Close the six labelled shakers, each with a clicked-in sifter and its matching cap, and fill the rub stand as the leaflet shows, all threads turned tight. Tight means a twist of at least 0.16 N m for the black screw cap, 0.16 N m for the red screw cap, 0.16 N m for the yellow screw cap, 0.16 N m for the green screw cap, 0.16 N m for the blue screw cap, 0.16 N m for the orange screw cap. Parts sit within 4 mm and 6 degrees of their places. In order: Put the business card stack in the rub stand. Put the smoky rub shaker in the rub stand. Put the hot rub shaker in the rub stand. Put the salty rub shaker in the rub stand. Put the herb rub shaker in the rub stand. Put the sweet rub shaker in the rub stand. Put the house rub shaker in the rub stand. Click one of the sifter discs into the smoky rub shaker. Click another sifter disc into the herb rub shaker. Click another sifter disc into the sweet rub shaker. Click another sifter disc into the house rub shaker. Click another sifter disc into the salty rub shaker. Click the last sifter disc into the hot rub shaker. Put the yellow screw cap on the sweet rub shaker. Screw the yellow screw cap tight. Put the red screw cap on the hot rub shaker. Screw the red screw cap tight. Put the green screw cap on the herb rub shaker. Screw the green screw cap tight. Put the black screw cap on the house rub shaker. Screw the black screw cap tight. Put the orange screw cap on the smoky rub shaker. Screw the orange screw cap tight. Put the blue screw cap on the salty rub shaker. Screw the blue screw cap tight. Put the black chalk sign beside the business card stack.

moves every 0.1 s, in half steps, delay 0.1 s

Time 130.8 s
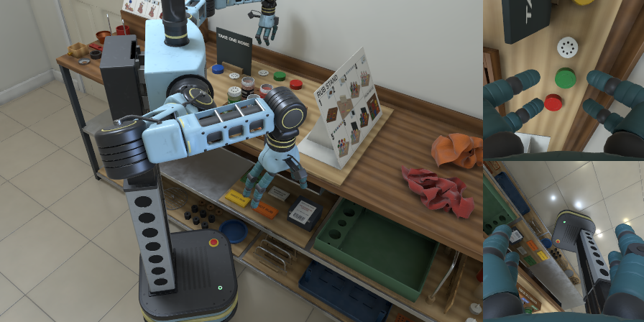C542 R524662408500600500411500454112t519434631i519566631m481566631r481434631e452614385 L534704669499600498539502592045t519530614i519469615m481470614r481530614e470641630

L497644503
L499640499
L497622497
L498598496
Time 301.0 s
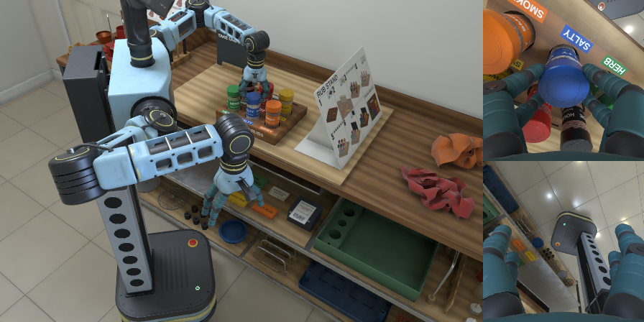C542 R500677407500600500412500453112t519434631i519566631m481566631r481434631e427630384 L518703567499600500402499519039t519527630i519472630m481472630r481528630e464645621

Li503542478m503542478r503459479
Li503542478m503542478r503459479
L496504502500504500500i503542478m503542478r503459479
Li503542478m503542478r503459479
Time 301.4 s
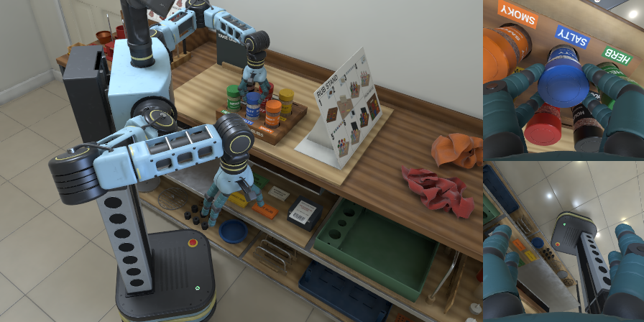C542 R500677407500600500412500453112t519434631i519566631m481566631r481434631e427630384 L518703567499600500403499525039t519527630i519472630m481472630r481528630e464645621

Li503542478m503542478r503459479
Li503542478m503542478r503459479
Li503542478m503542478r503459479
L499500501i503542478m503542478r503459479
L499498501t499487496i502523492m502524492r502477492
Lt500499500i500501500m500499500r500501500
Lt500502500i500498500m500498500r500502500
Lt500504500i500496500m500496500r500504500
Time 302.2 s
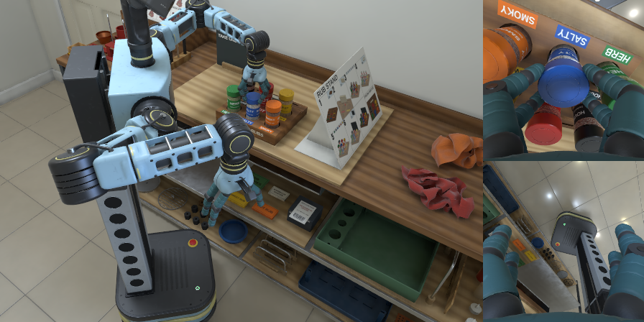C542 R500677407500600500412500453112t519434631i519566631m481566631r481434631e427630385 L518703567499600500403499526042t519529630i519471630m481470630r481529630e464645621

Li500497500
hold
hold
hold
L497500500500478500500t500501500i500499500r500501500e501494499
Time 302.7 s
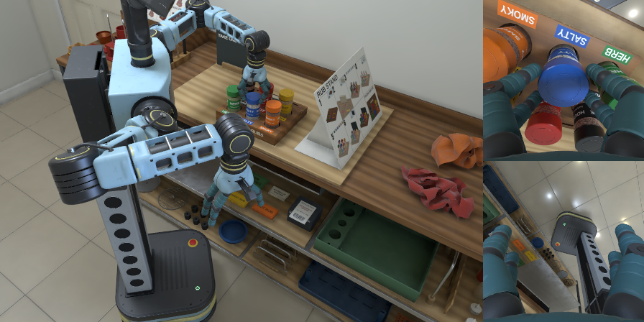C542 R500677407500600500412500453112t519434631i519566631m481566631r481434631e427630385 L518703567499600500403499526048t519532630i519468630m481467630r481532630e464645621

L497500500500440500500t500501501m500499501r500501501
L497498500500404500500i500498501
L497500500500382500500t500501501r500501501
L496500502500372500500e497492500
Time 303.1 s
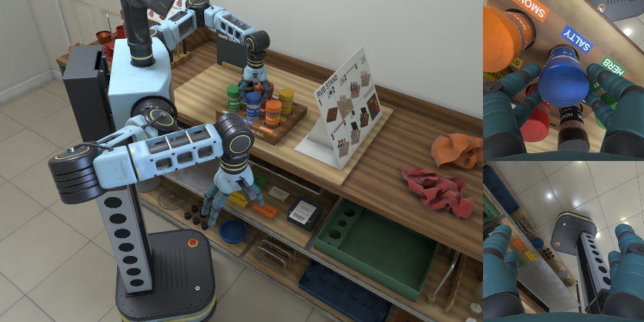C542 R500677407500600500412500453112t519434631i519566631m481566631r481434631e427629385 L518703567499600500403499477051t519534631i519466631m481466631r481534631e464644621

L496500502500368500500
L499498501500368500500
L499498501500368500500
L499498501500368500500
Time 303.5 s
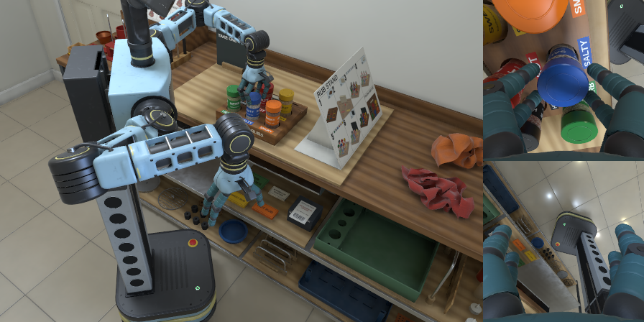C542 R500677407500600500412500453112t519434631i519566631m481566631r481434631e427629385 L518703567499600499435499424052t519534631i519466631m481466631r481534631e464643621

L497500500500368500500
L497500500500388500500t500495500i500510500m500505500r500495500
L497500500500428500500e501496499
L497500500500464500500t500495500i500505500m500505500r500495500
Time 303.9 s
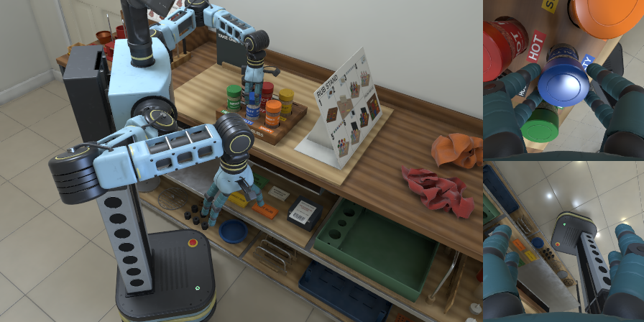C542 R500677407500600500412500453112t519434631i519566631m481566631r481434631e427629385 L518703567500600499491499400045t519531631i519470632m481469631r481531631e463644621

Lt499500500i500499500m500505500r500499500
Lt500494499i500510498m500509498r500491498
Lt500482495i500529491m500526492r500473492
Lt500471489i500543479m500541481r500458481
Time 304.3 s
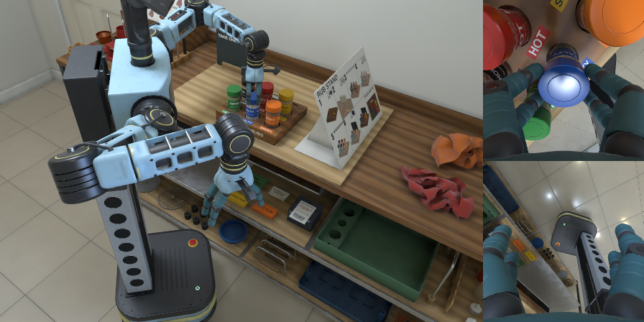C542 R500677407500600500412500453112t519434631i519566631m481566631r481434631e427629385 L518703567500600499497499400042t519529631i519471631m481472631r481530631e463643621

Lt500469487i500546475m500544477r500455477
L499500501500522500500
L499504501500560500500
L499508501499596499500m500543477
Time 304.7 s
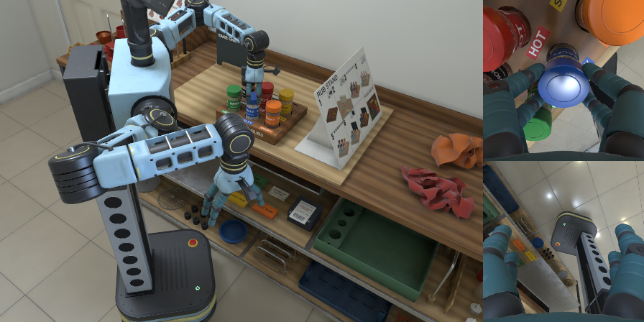C542 R500677407500600500412500453112t519434631i519566631m481566631r481434631e427629385 L518703567500600499487499401038t520527630i519472631m481473631r481528631e463643621

L500510500499618499500t498472489e500502500
L499512501499628499500
L500516500499632499500
L500516500500634500500
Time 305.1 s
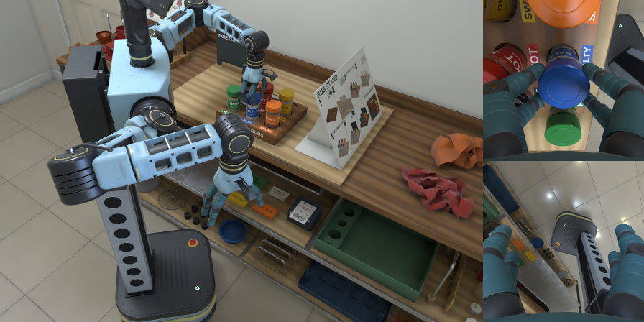C542 R500677407500600500412500453112t519434631i519566631m481566631r481434631e428630384 L518704567500600499423499436038t519527630i519473631m481473631r481528631e464644621

L499516501500634500500
L499516501500634500500
L499516501499634501500e504506498
L499516501499612501500e504504498
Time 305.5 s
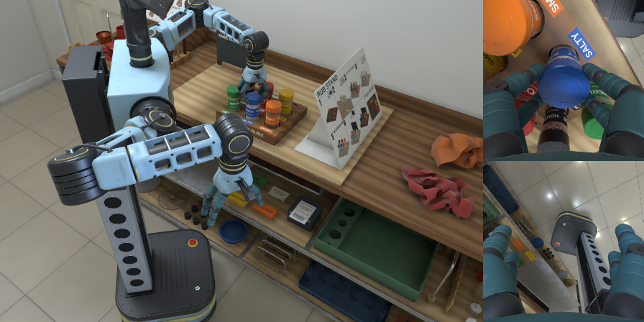C542 R500677407500600500412500453112t519434631i519566631m481566631r481434631e428630384 L518704567500600500400500493039t520527630i519472631m481473631r481528631e464645621

L499514501499574501500e500500500
hold
hold
L497514503500506503500
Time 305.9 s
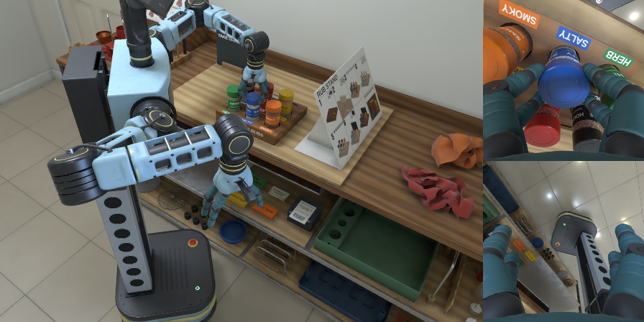C542 R500677407500600500412500453112t519434631i519566631m481566631r481434631e428630384 L518704567500600500403500524039t520527630i519472631m481473631r481528631e464644621

hold
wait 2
Lt499485496i500525492m500524492r500476493
Lt500499500i500501500m500501500r500501500
Lt500502500i500498500m500498500r500502500
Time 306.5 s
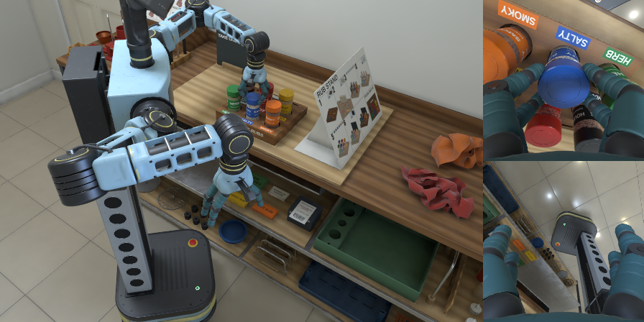C542 R500677407500600500412500453112t519434631i519566631m481566631r481434631e428630384 L518704567500600500403500525040t520528630i519471631m481472631r481529631e464644621

Lt500504500i500496500m500496500r500504500
Lt500504500i500497500m500497500r500503500
Lm500498500
L496500502
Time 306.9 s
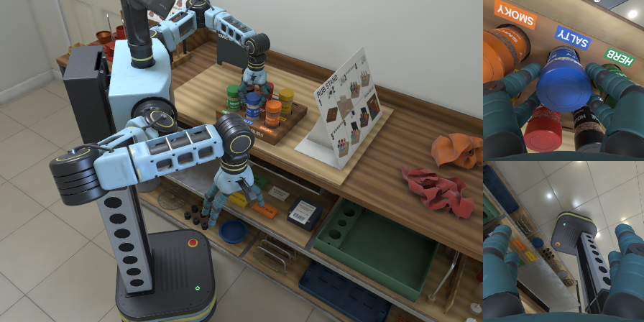C542 R500677407500600500412500453112t519434631i519566631m481566631r481434631e428630384 L518706567499600500403499525049t520532630i519467631m481468631r481532631e464645621

hold
L496484502
L499456501
L499422504500480500500t499490501i500505500m500505500r500495500
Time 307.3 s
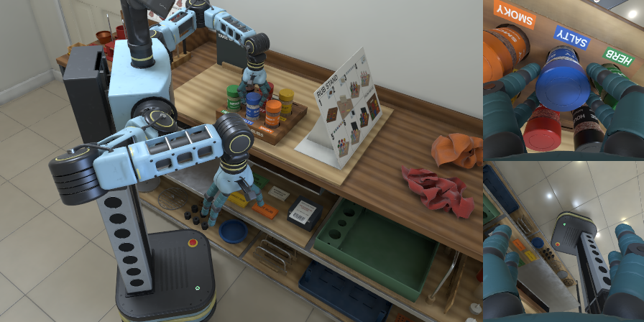C542 R500677407500600500412500453112t519434631i519566631m481566631r481434631e427630385 L518702567499600500403499525049t520533630i519467631m481468631r481533631e464644621

L496394510500446500500r500490500
L493382520500412500500t499496501i500505500r500495501
L489378536500392500500t499497500i500505499m500505500r500496500
L487386556500382500500i500505500m500505500r500497500e464462510
